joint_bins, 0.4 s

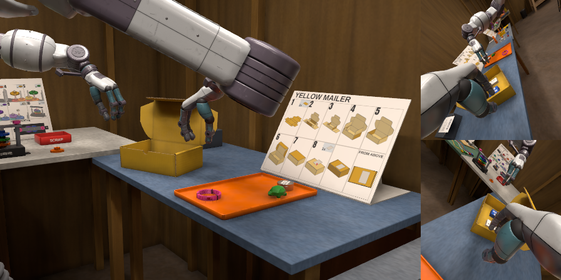R joints 55 52 -49 106 85 -65 -48, 617 -190 133, 9 -1 -100, 11 99 0, 58, tips 21 19 153, 30 97 155, 5 97 154. L joints 80 62 -81 104 115 -48 -67, 618 195 173, 11 -17 -98, -1 98 -17, 20, tips 21 -38 153, 30 -78 154, 6 -78 154. Torso joints 530. Base. Camera -427 -907 362, 83 53 -19, 54 -84 0

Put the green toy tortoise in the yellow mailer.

114 155 143 122 149 133 116 125 128 128 128 128 128 128 128 128 128 128 128 128 128 128 128 128 43 128 128 128 128 128 128 128 128 128 128 128 128 128
